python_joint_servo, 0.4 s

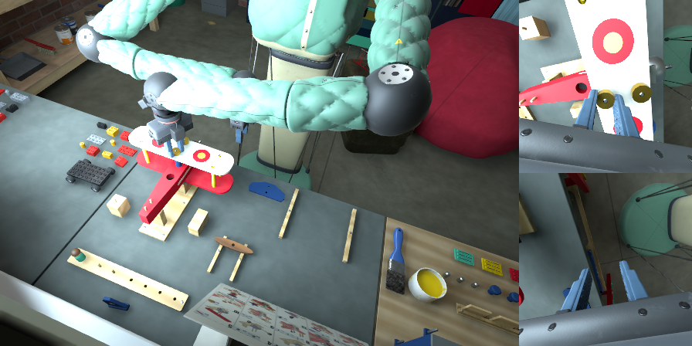R joints 48 41 -94 137 44 -91 6, 372 -75 112, 0 0 -100, -100 0 0, 43. L joints 85 8 -108 102 -100 73 -19, 601 -195 203, 0 0 -100, -90 43 0, 24. Torso joints 840. Base. Camera 1080 187 854, -60 -15 -78, -35 93 9
right.servo_j([0.836, 0.722, -1.647, 2.383, 0.775, -1.597, 0.104])
right.gripper.move(0.043)
left.servo_j([1.477, 0.144, -1.882, 1.787, -1.747, 1.273, -0.333])
left.gripper.move(0.024)
torso.move(0.840)
base.move(0.000, 0.000, 0.000)

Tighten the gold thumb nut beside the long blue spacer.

right.servo_j([0.837, 0.721, -1.646, 2.385, 0.777, -1.598, 0.105])
left.servo_j([1.521, 0.132, -1.924, 1.787, -1.709, 1.227, -1.213])
left.gripper.move(0.000)
torso.move(0.839)
